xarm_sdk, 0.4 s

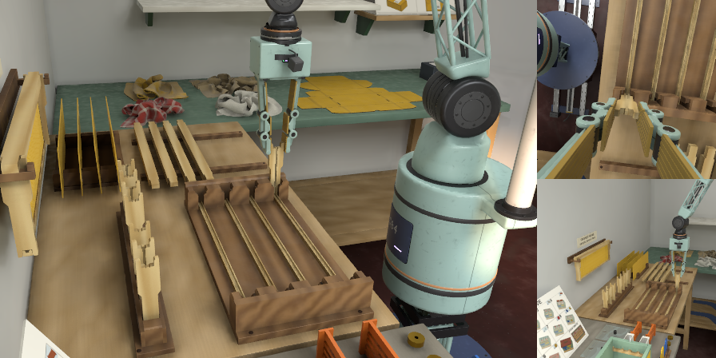R 456 -57 161, 0 0 -100, 99 10 0, 34. Base. Camera 743 1097 621, -21 -88 -42, -98 21 4
arm.set_servo_cartesian([455.5, -57.4, 161.1, -179.9, -0.1, 95.8])
arm.set_gripper_position(163)
base.move(0.0, 0.0, 0.0)

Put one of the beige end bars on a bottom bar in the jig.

arm.set_servo_cartesian([455.6, -57.4, 160.1, -180.3, -0.1, 95.8])
arm.set_gripper_position(237)
